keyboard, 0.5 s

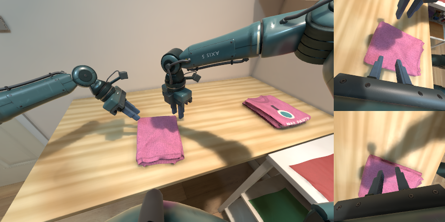R 44 315 379, 11 99 4, 62 -4 -78, 30. L -122 311 367, 63 78 6, 20 -8 -98, 31. Base. Camera 1203, 0 63 78, 100 0 0

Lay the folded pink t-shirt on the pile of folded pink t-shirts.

R> a10 f4 w26 k2 e17 j1 z4 L> d6 f4 w25 k1 e3 l3 z6
